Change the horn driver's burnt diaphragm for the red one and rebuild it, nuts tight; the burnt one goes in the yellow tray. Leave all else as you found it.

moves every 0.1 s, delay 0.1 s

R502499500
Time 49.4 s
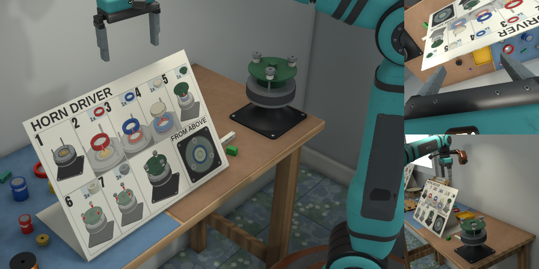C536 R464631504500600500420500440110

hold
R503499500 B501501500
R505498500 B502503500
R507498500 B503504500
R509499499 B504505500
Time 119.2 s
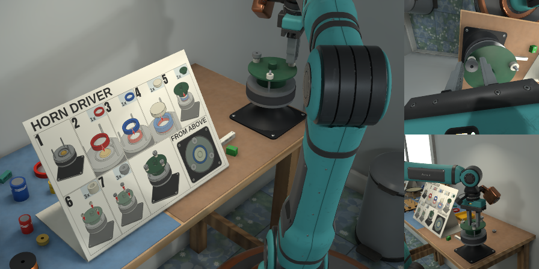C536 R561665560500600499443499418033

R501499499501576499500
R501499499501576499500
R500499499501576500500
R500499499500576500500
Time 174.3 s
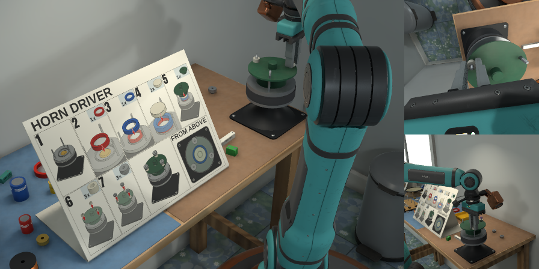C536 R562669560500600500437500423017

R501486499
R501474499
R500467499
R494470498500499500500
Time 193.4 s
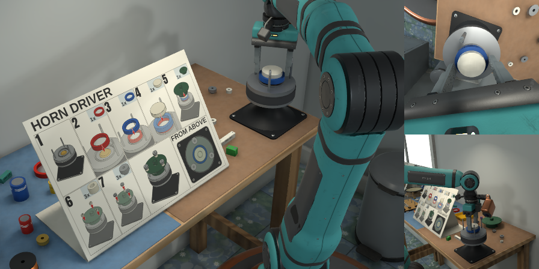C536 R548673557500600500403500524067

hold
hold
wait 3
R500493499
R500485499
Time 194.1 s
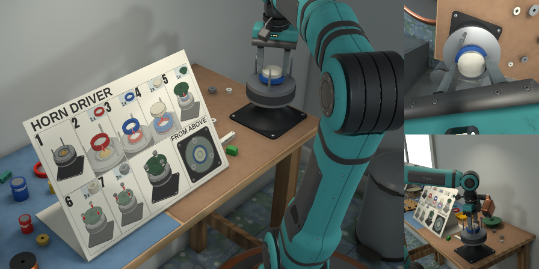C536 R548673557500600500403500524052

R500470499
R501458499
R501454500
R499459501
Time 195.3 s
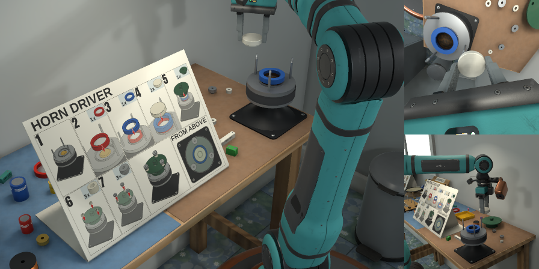C536 R534657573501600499403501524052

R441560560
R442573559
R448581553
R456583544
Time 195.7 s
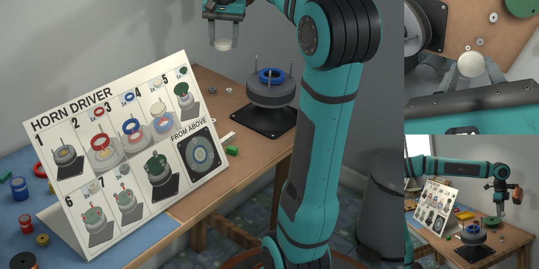C536 R516672592501600499403501524052

R470578530
R482568517
R492552507
R498535502
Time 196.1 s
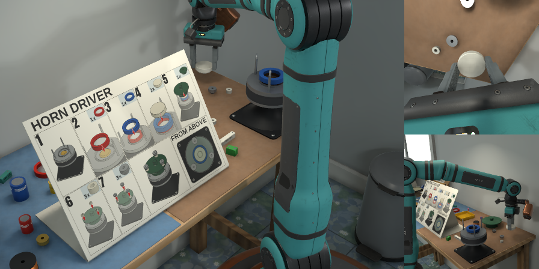C536 R504699604500600499403500524052

R500520499
hold
hold
hold
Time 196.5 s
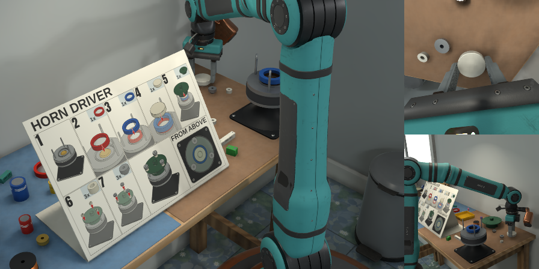C536 R504706604500600500403500525052

hold
R500500499500500500514
hold
hold
hold
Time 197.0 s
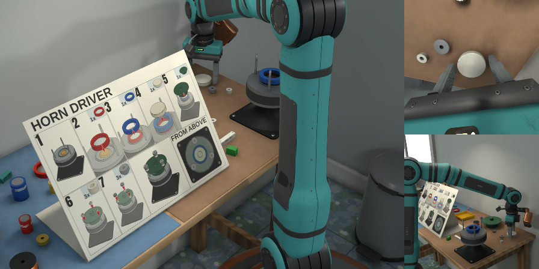C536 R504706604500600500403500525066

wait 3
R500489499
R501478499
R502458498
R505440495500500500503
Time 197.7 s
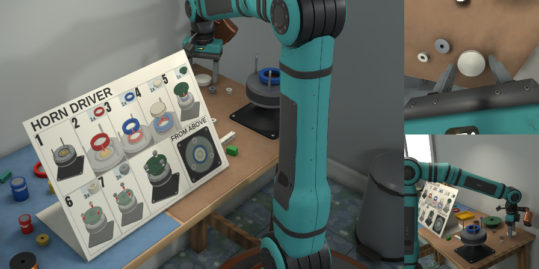C536 R504704604500600500403500525066

R514425485
R525418473
R539416458
R549419447500500500505
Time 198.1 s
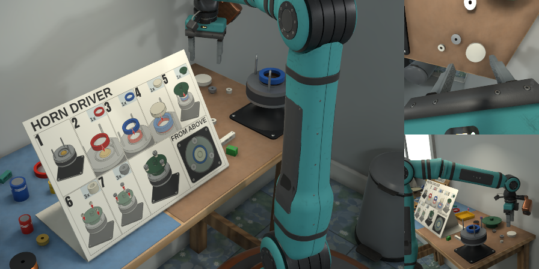C536 R508681600500600500403500525069

R556432440
R559448437
R560468436
R560484436500500499505
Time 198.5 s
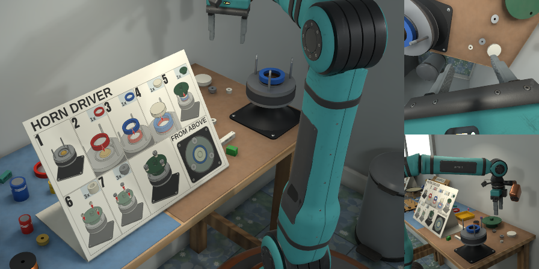C536 R525661582499600500403499525074

R559494438
R555498442
R544500453
R532502465
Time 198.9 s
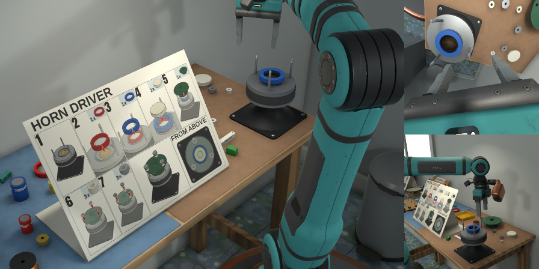C536 R540658566499600501403499525079

R520511479
R511522489
R505537496
R502547498
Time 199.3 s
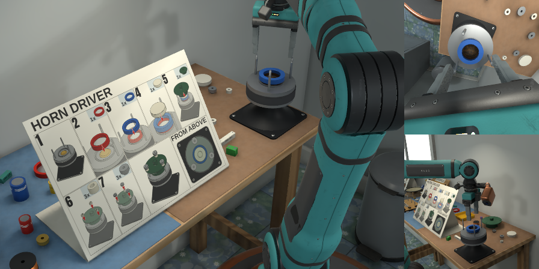C536 R548662557500600501403500525079

R501544499
R500534499
R500520499
hold
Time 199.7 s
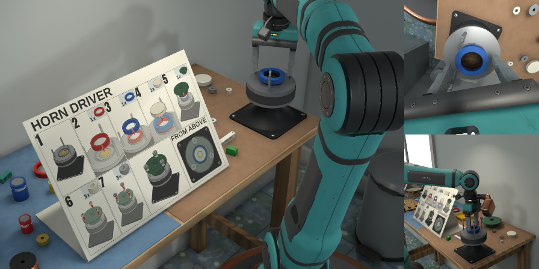C536 R549674557500600500403500525079

hold
hold
hold
R501499499500500500477
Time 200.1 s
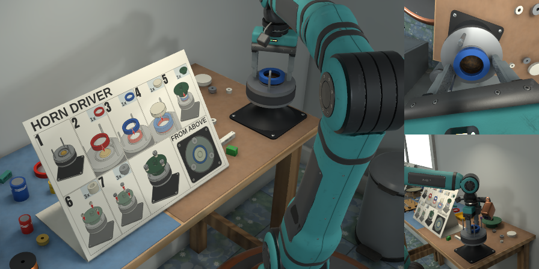C536 R548677557500600500403500525079

hold
hold
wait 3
R500492499
R500484499
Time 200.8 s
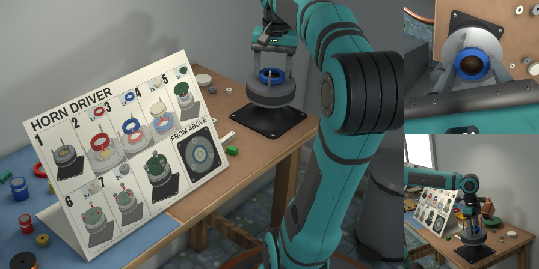C536 R549677557500600500403500525067

R500467499
R501454499
R501451499
R499456500500499500500
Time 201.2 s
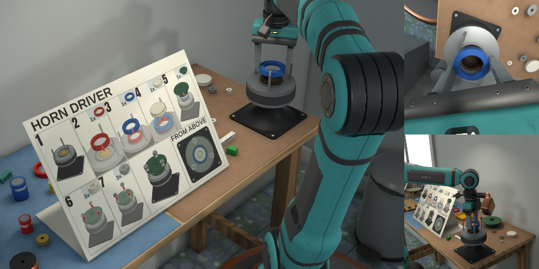C536 R548667557500600500403500525067

R493471503499495500500
R483483507499489500500
R465493515499478500500
R448497522500468501500
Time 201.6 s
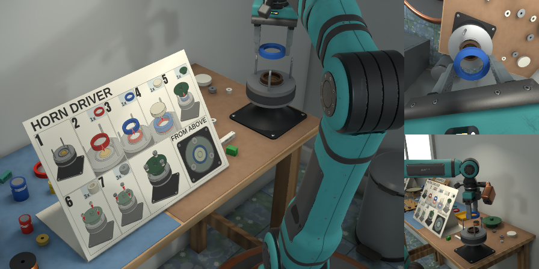C536 R546658558500600500402500518067

R433501528500459501500
R426505531500455501500
R428519529500457501500
R437535525500463501500
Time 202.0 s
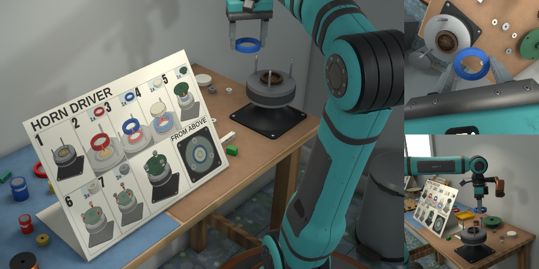C536 R529658565501600500401501483067

R455555517500473501500
R472571510500483502500
R487581504
R495586501
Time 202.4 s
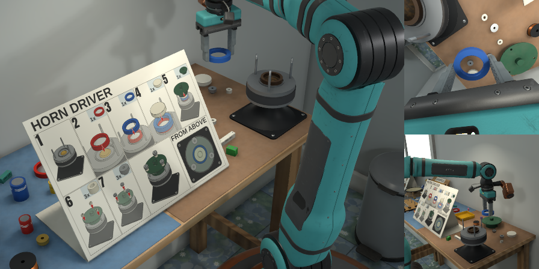C536 R513672572501600499413501451067

R499582499
R500574499
R501556499501500500500
R501538498
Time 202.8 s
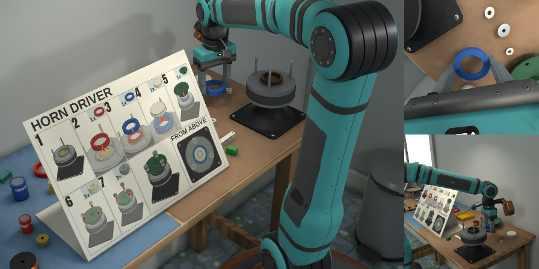C536 R511700573500600499414499449067

R501521498
hold
hold
hold
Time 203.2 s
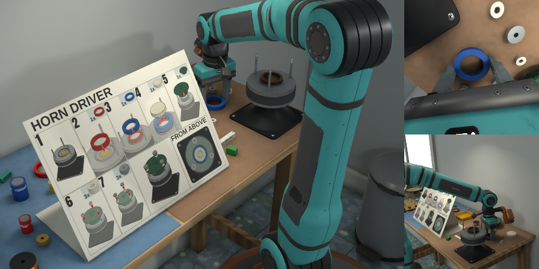C536 R512707573500600500414500449067

hold
R500500500500500500513
hold
hold
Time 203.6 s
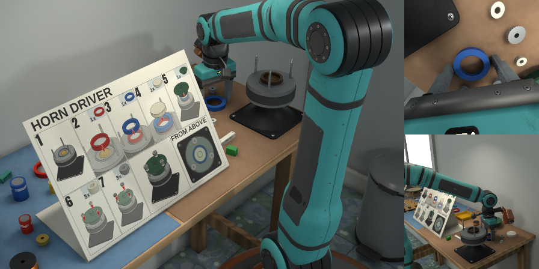C536 R512708573500600500414500449080

hold
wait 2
R501490499
R501478499
R501458499
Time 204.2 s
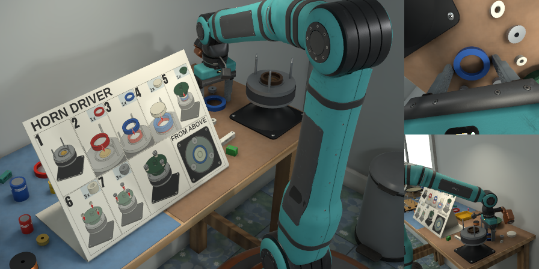C536 R512706573500600500414500449080

R500441499
R500426499
R501418498
R507415496499499499500
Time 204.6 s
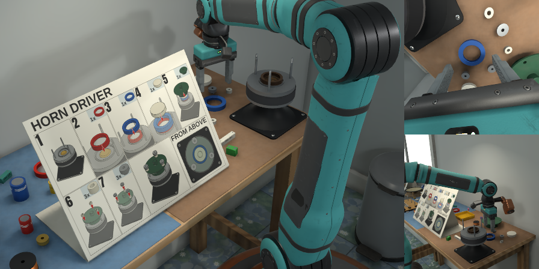C536 R512689573500600500414500449080

R515417493499497499497
R533428486498494498500
R550443478497490497500
R565463471496487496500
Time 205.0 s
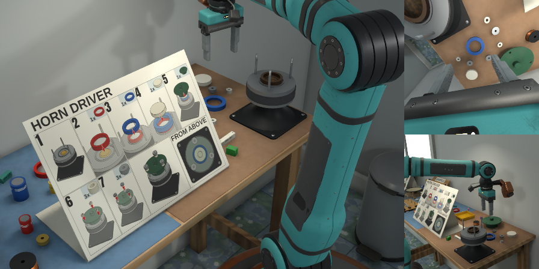C536 R519663570501600499417500444077

R574479468495485496496
R573491468495485496500
R566497471495487496500
R549499478496490497500
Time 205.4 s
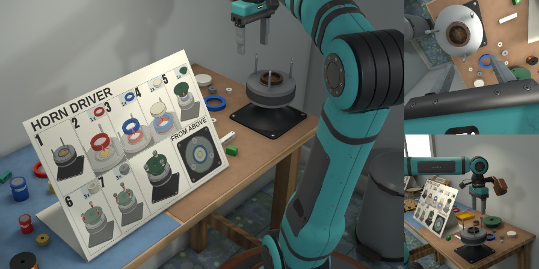C536 R538658561504600495425500434073

R532503486
R518513492
R509526496
R504541498500499499500
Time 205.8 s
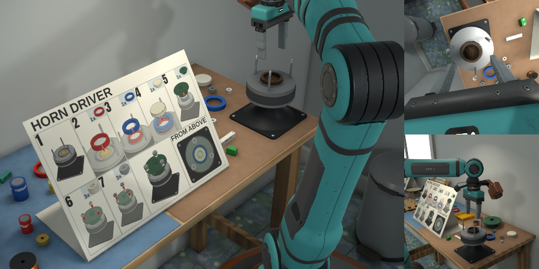C536 R548660557506600493430499429073

R501550499
R501546499
R501535499
R501520499
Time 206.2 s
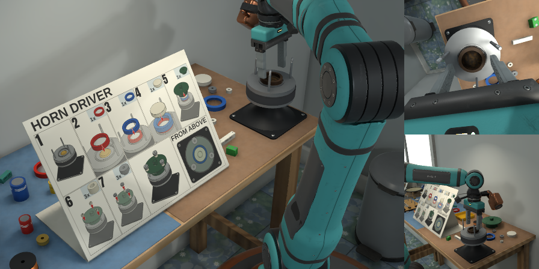C536 R548674557507599493430500428073

hold
hold
hold
R500500499
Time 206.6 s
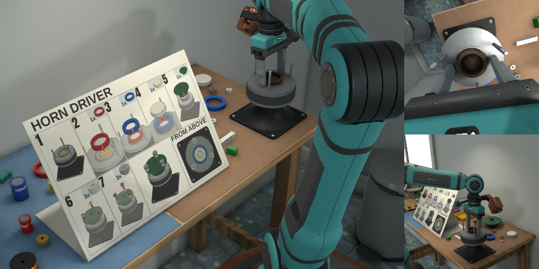C536 R549678557507599493430500428073

hold
R500499499500500500474
hold
hold
hold
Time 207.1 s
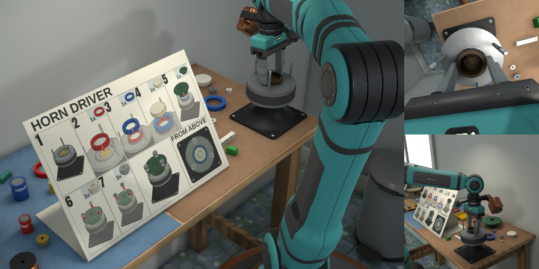C536 R548678557507599493430500428057

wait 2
R501493499
R501485499
R500467499
R500451499
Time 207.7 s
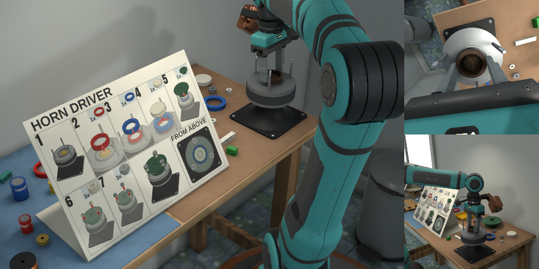C536 R549676557507599493430500428057

R500434499
R498424498
R489423496500502500500
R476429492500504500500
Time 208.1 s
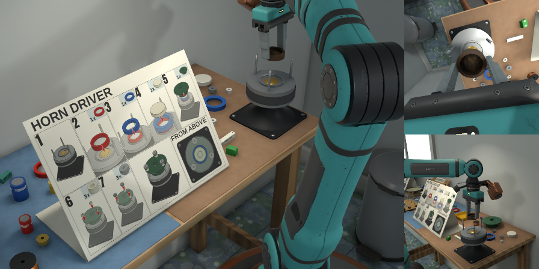C536 R548656557507600493430500428057

R458446486500507500500
R441464481500509501500
R428480477500511501500
R421491475500512501500
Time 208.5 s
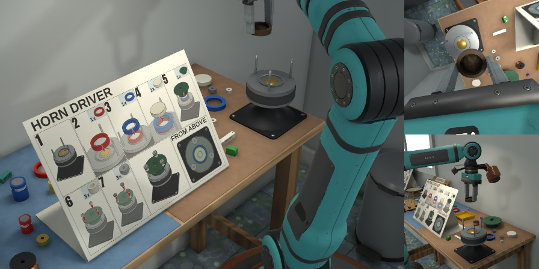C536 R532639552507600493425501434057

R418496474499512501500
R417500473499513501500
R416507473499513501500
R416517473500513501500
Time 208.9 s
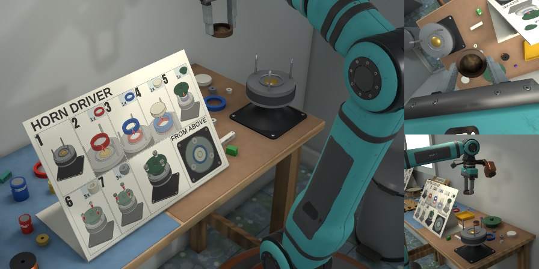C536 R511639546507599492418501443057

R416536473500513501500
R416554473500513502500
R415570473499513502500
R415580473499513502500
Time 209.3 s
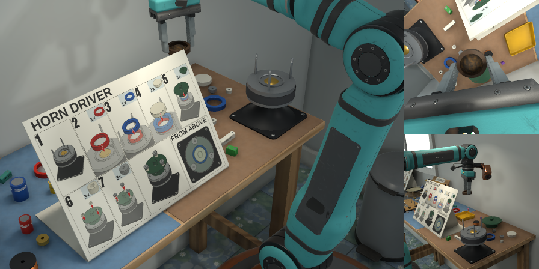C536 R482652538505600492410501456057

R416584472500513501500
R417586472500513501500
R419585473500513501500
R423581474499512501500
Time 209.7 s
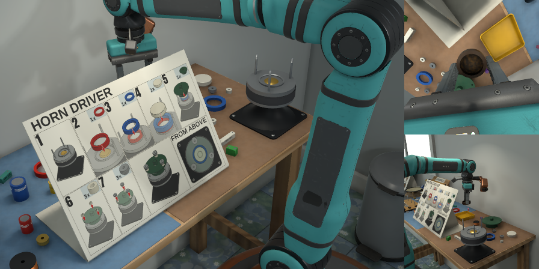C536 R459675531504600491405501467057

R436567478499510501500
R451550483500508501500
R470530489
R485516494
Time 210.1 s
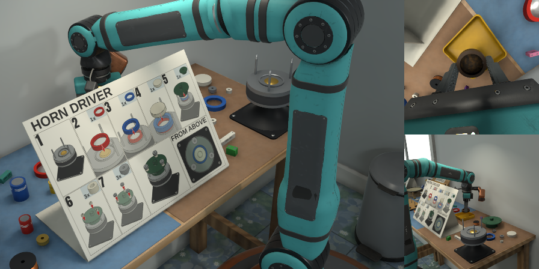C536 R439695525503599490403501477056

R495506497500501501500
R499502499
hold
hold
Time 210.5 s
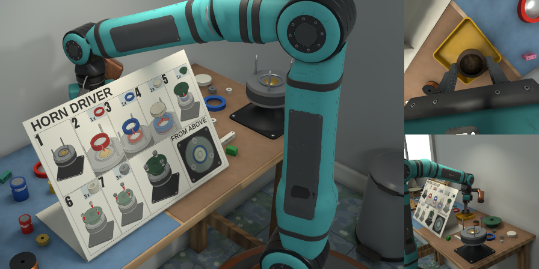C536 R437698524502599490402500479056

R502504500
R503509500
R503516500
R502519500
R501518500
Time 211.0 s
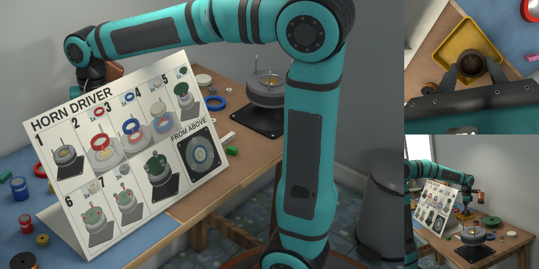C536 R437700524502599490402500479056

R501514500
hold
R501503500
hold
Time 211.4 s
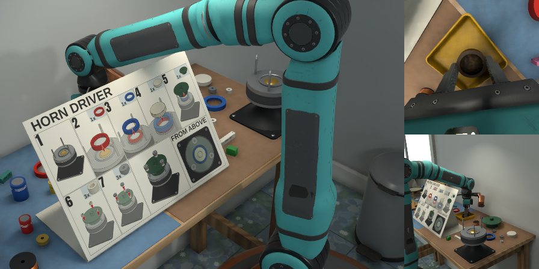C536 R437705525502599490402500479056

hold
R501500500500500500510
hold
hold
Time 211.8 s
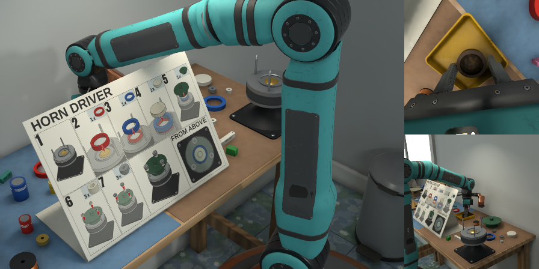C536 R437706525502599490402500479066

hold
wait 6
R501489500
R501480500
R499473498
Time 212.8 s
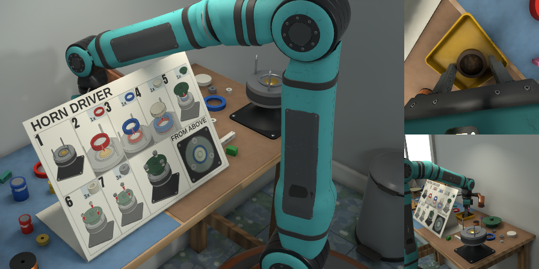C536 R437705525502599490402500479066

R496473494501501500500
R484480484502502501500
R471488473503503501504
R456494460504504501500
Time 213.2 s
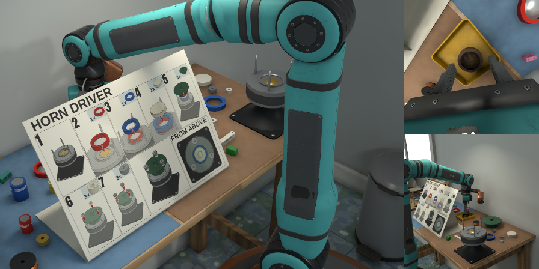C536 R436698523502600491402500479066

R445498450505504501500
R441500446506505501500
R444505448505505501500
R456511459504504502500
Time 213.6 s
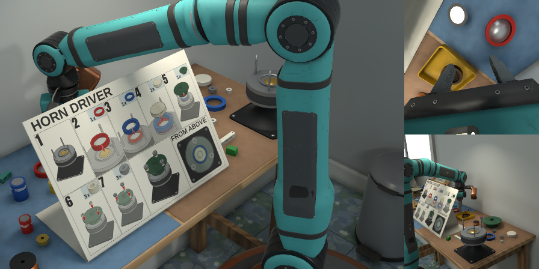C536 R421697510501600496401501484070

R470516472502502502503
R485514484501501501500
hold
hold
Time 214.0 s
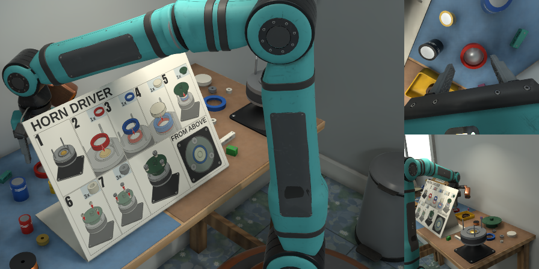C536 R409701500500600500401500487073

R500500499
hold
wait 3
R501503500
R501507501
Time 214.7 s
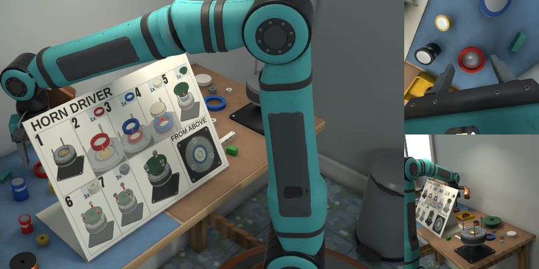C536 R408702499500600500401500487073

R501511501
R501512500
R501509500
hold
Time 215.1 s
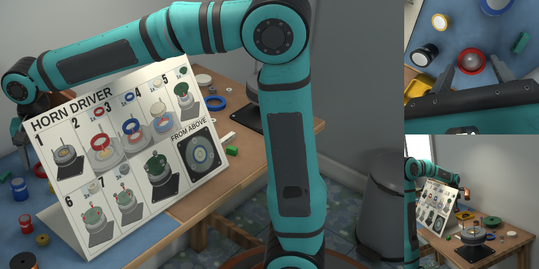C536 R408705499500600500401500487073

R501502500
hold
R501500500500500501473
hold
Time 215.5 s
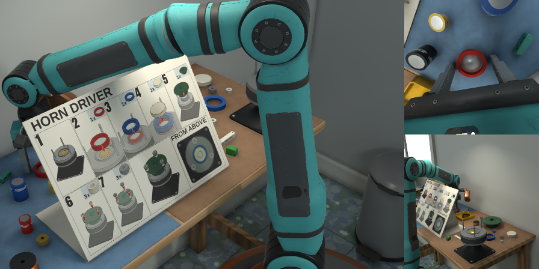C536 R408707499500600500401500487073

hold
hold
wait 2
R501489500
R503476500
